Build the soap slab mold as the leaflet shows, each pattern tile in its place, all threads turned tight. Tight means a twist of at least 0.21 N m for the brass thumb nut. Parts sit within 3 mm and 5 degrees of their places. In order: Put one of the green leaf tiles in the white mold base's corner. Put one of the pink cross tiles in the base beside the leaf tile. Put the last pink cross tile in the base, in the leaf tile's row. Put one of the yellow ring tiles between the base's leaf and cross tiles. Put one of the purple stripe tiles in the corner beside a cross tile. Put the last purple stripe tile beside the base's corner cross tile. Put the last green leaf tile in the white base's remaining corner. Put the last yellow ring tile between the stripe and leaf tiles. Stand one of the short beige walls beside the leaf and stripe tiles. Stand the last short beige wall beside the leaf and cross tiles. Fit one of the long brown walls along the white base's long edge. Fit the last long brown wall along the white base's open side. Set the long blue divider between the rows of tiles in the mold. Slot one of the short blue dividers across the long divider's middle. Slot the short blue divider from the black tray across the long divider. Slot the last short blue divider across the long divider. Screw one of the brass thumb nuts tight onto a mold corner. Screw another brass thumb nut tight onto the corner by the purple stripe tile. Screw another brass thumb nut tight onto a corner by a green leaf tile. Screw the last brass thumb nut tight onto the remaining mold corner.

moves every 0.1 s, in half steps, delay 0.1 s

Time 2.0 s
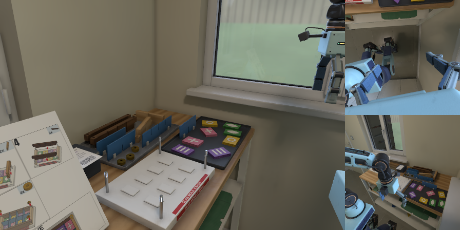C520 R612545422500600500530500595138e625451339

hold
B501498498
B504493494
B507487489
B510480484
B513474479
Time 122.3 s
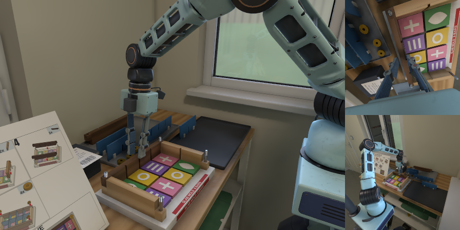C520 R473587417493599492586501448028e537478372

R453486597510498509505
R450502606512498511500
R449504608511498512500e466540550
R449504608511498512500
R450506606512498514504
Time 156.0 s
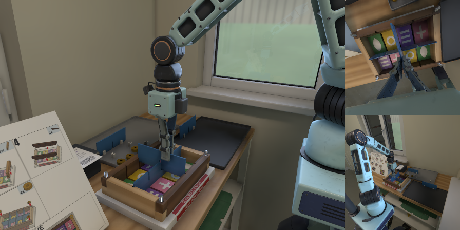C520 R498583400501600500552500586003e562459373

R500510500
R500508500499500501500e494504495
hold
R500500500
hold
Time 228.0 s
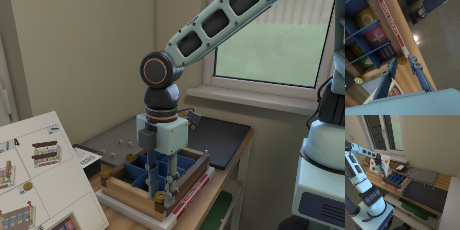C520 R495588364500600500579500438038e564467344

R500498500500386500500
R500500500499388501500
R500500500499386501500
R500498500500388500500e497490527
R500500500500390500500
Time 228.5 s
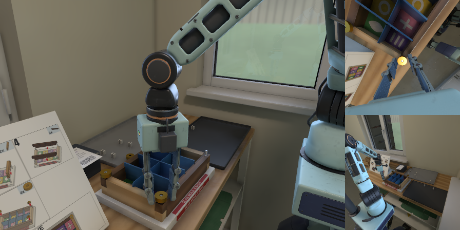C520 R495588364499600500592500539038e564463356

R500500500500388500500
R500500500500386500500
R500500500500388500500
R500500500500388500500
R500498500500388500500
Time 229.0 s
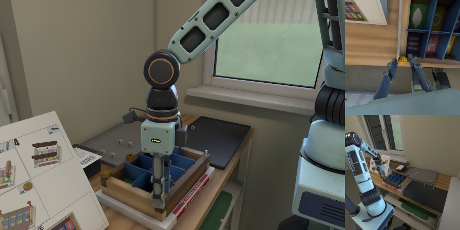C520 R495588364500600500510500599038e562461363

R500500500500386500500e498496520
R500500500500390500500
R500500500500388500500
R499500501500388500500
R500500500500388500500
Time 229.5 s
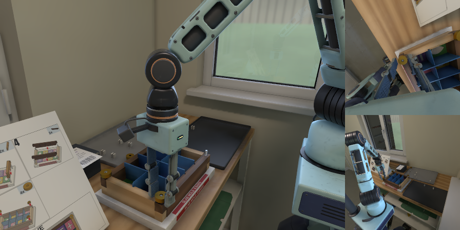C520 R495588364500600500418500557038e561460370

R500498500500386500500
R500498500500386500500
R500500500500388500500e498500517
R500502500500396500488
R501500499500436500500
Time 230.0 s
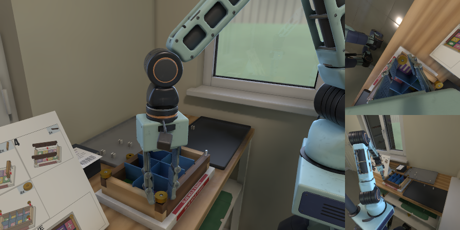C520 R495587364500600500411500455038e560460377

R500500500500476500500
R500500500
R500500500500508500500
R500500500500548500500
R500500500500592500500
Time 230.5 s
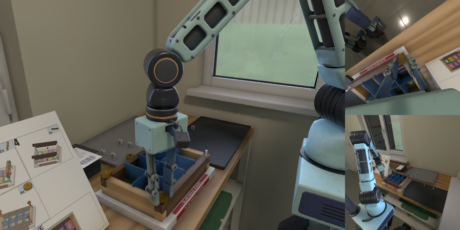C520 R495587364500600501426500433028e560460378

R500500500500610500500
R500500500500614500500
R500502500500614500500
R500502500500612500500e504500471
R500502500500612500500
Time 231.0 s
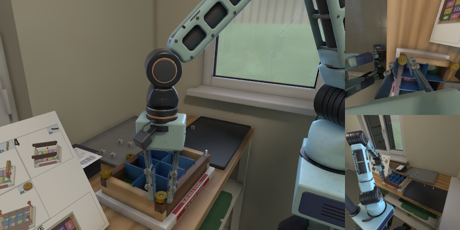C520 R495587364500600500403500524028e561460373

R500502500500610500500
R500502500500612500500
R500502500500612500500
R500502500500612500500e504506469
R500502500500614500500
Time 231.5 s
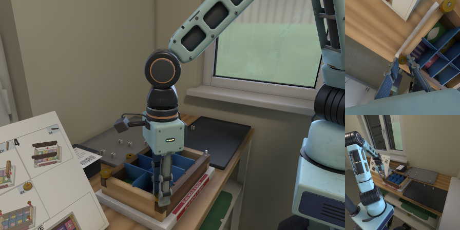C520 R495587364500600500474500597028e562460366

R500502500500612500500
R500502500500614500500
R500502500500612500500
R501502501500612500500e502510464
R501502501500614500500
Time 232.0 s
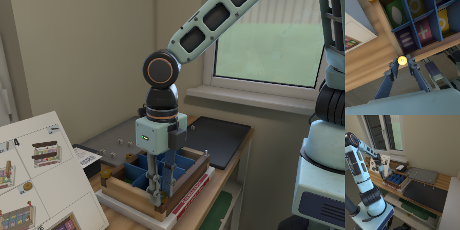C520 R495587364500600500572500569028e563462358

R501502501500614500500
R501504501500614500500
R501504501501612499500e502520456
R501504501501610499500
R501504501501606499500
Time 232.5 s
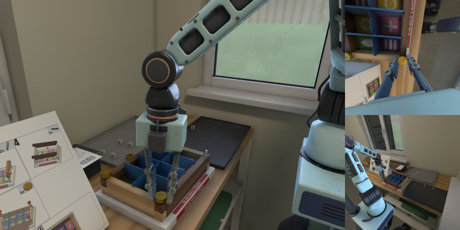C520 R495587364499600500595501470028e564465348

R501502501500566500500
R501502501500522500500
hold
hold
R500502500501498499510
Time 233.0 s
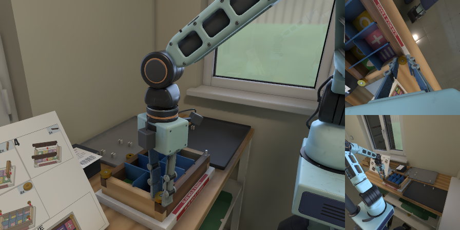C520 R495588364499600500568501427028e565468343

hold
R500502500500500500500
R500500500
R500500500500474500500
R500500500500428500500
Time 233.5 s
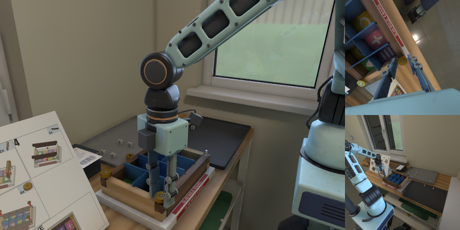C520 R495588364500600500569500427038e565468343

R500498500500398500500e497484533
R500498500500390500500
R499500499500390500500
R500500500500388500500
R500498500499386501500
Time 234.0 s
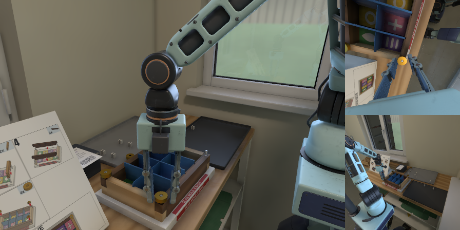C520 R495588364500600501600500507038e564464352

R500498500500388500500
R499500501500388500500e496494526
R499500499500390500500
R501500499500386500500
R500500500500386500500
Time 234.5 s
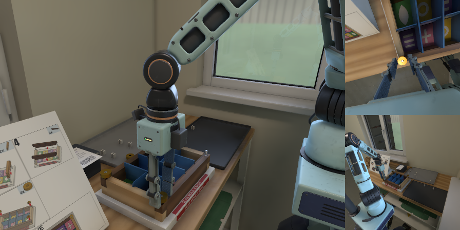C520 R495588364499600501542500591038e563461360

R500500500500388500500
R500498500500390500500
R500500500500388500500
R500500500500386500500e495500520
R500500500500390500500
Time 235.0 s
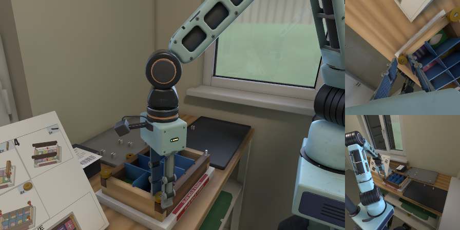C520 R495588364499600500439499580038e562460369

R500500500500390500500
R499500501500388500500
R500500500500388500500
R500498500501388501500
R500498500501386501500
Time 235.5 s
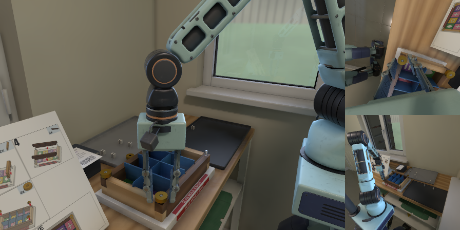C520 R495588364500600500401500486038e560460375

R500500500500414500488
R501502501500460500500e499500501
R500500500500490500500
hold
R501500499500528500500
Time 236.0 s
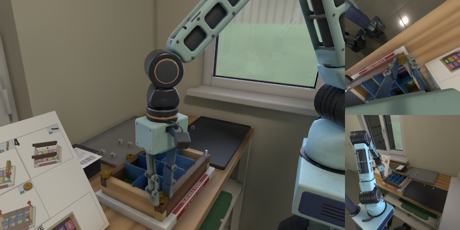C520 R495588364499600500428500431028e560460378

R501500499500574500500
R501500499499608499500
R501500499499618499500
R501500499500616500500
R501500499500620500500
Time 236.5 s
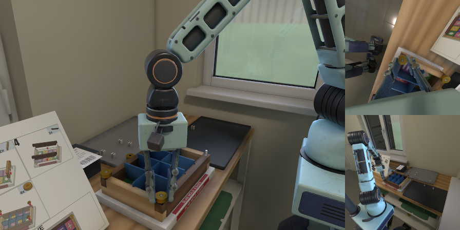C520 R495588364500600500400500494028e560460375

R500500500500618500500e504502469
R500500500500616500500
R500500500500616500500
R500500500499618499500
R500502500500618500500
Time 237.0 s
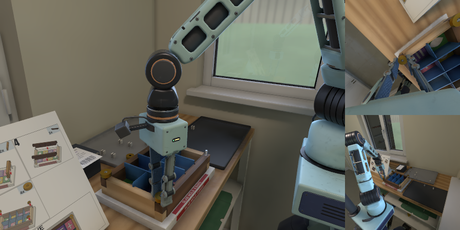C520 R495588364499600501451499587028e562460367

R500502500500618500500e505506467
R500502500500618500500
R500502500500618500500
R499502501500618500500
R499502501500618500500
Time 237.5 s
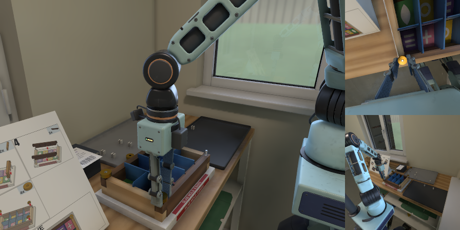C520 R495588364500600500557500582028e563462359

R500502503500616500500e504512460
R501502501500618500500
R501502501501618499500
R501502501501616499500
R501502501501600499490
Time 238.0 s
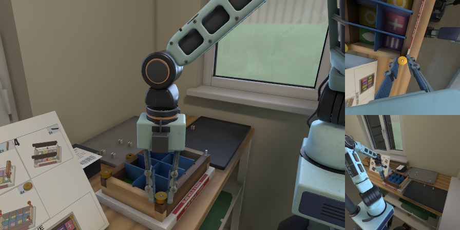C520 R495588364500600500599500485028e564465350

R501502501500566500490
R501502501500540500490
R501502501501532499500e502512480
R501502501501534499500
R501502501501534499500
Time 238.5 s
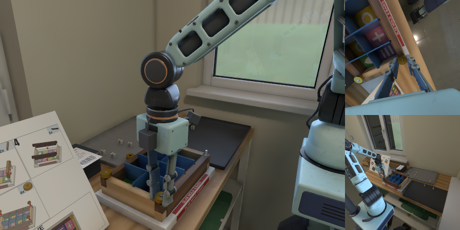C520 R495588364499600500573500431027e565468344

R501502501501534499500
R501502501500536500500
R500502500500528500500
R500502500
hold
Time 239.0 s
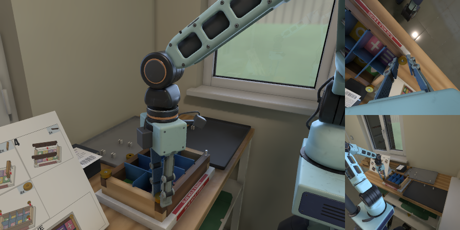C520 R495588364500600500550500413029e565469340

hold
R500502500500502500510
hold
hold
hold
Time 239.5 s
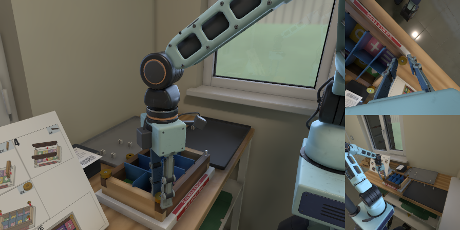C520 R495588364500600500548500412038e565470340

hold
hold
R497478503
R495458512500492500500
R482462543500460500500
R467480578500426500500
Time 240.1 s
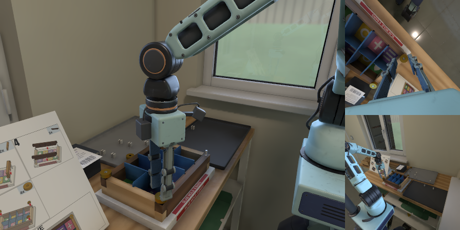C520 R494582366500600500553500416039e566468342

R457494599500408500500
R455498607499402501500e444504568
R453500609499400501500
R453502609501398501500
R455502607501398501500
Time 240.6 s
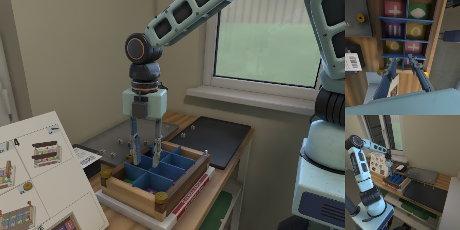C520 R483581394500600500599500488039e553467359

R455500607500400503503
R455502610500400503503
R455502610500400503500
R456506606501400501500
R459514600501404501500e461542573
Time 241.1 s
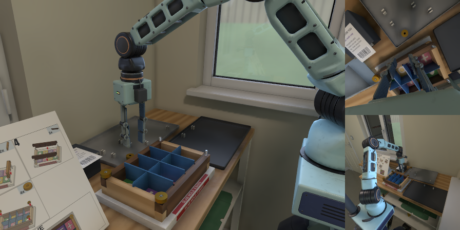C520 R470582424500600500567500574042e541474382

R467540581500426503500
R478564558500450503500
R487566529501474501500
R495550506
R499526499
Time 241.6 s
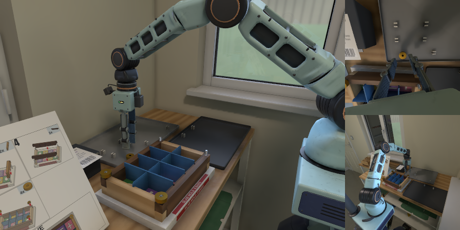C520 R464595440500600500523500597042e531486397

R501510499
hold
hold
hold
hold
R501514501
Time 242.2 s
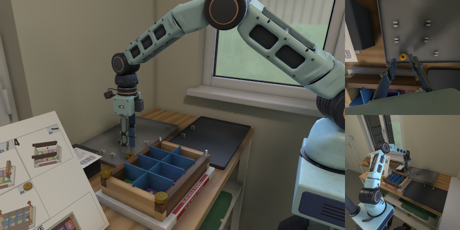C520 R464597440500600500523500597042e530487397

R503526500
R503532500
R500526500
R500524500
R500520500
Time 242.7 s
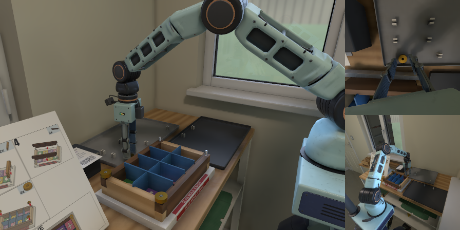C520 R464603440500600500523500597042e529489398

R500512500
hold
R500500500
R500500500500500500480
hold
hold
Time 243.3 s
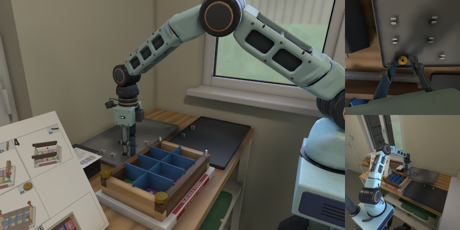C520 R464606440500600500523500597041e528491398

hold
hold
hold
R500500500500500500493
R500500500500500500504
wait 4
R500476500
R501448501
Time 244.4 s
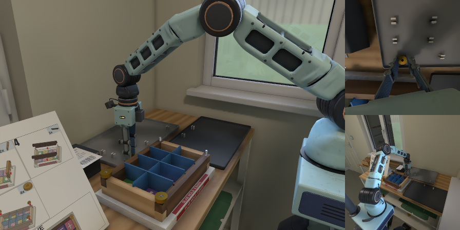C520 R464605440500600500523500597027e528491398

R504414501
R511398497499496499500
R535406488499470499500e546442485
R560430481500440500500
R582458472500418500500
